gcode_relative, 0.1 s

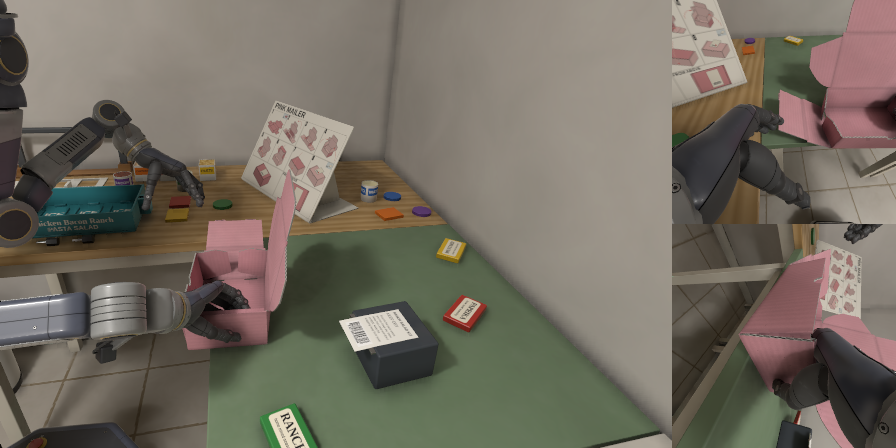R 502 -52 33, 71 5 -71, -3 100 3, 6, tips 16 36 123, 21 57 124, 4 58 125, -13 57 122, -28 58 109. L 346 275 142, 13 -55 -83, -95 -32 7, 96, tips 15 12 123, 21 -105 124, 3 -106 125, -12 -107 122, -28 -104 103. Base. Camera 579 -648 554, 14 88 -45, 99 -14 4

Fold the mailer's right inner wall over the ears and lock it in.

T1 G91 G1 X0.3 Y0.4 Z0.1 A1.3 B0.2 C-0.4 S0.0
T1 M100 (thumb) 1.4 3.9 -3.5
T1 M100 (index) 0.0 -2.7 -2.5
T1 M100 (middle) -0.1 -1.6 -1.5
T1 M100 (ring) 0.1 -1.0 -0.8
T1 M100 (little) 0.0 0.0 -1.2
